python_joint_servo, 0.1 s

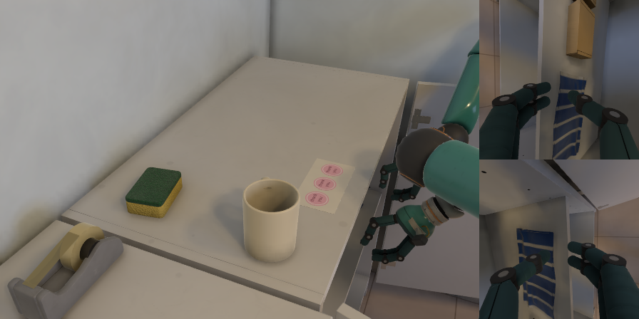R joints -51 128 43 130 -155 53 107, 442 -354 553, 47 -15 -87, -88 1 -48, 24, tips 0 -21 146, 12 20 147, -12 20 147. L joints 132 -5 -116 87 -117 89 137, 441 -114 550, 67 24 -70, 72 0 69, 24, tips 0 21 146, 12 -20 146, -12 -20 146. Torso joints 228. Camera 379 724 1307, 36 -76 -55, -91 -42 -1
right.servo_j([-0.894, 2.239, 0.751, 2.261, -2.713, 0.928, 1.860])
right.gripper.move(0.024)
right.move_thumb(0.000, -0.021, 0.146)
right.move_index(0.012, 0.020, 0.147)
right.move_middle(-0.012, 0.020, 0.147)
left.servo_j([2.297, -0.086, -2.023, 1.525, -2.046, 1.549, 2.386])
left.gripper.move(0.024)
left.move_thumb(0.000, 0.021, 0.146)
left.move_index(0.012, -0.020, 0.146)
left.move_middle(-0.012, -0.020, 0.146)
torso.move(0.228)

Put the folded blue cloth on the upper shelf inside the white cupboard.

finish()
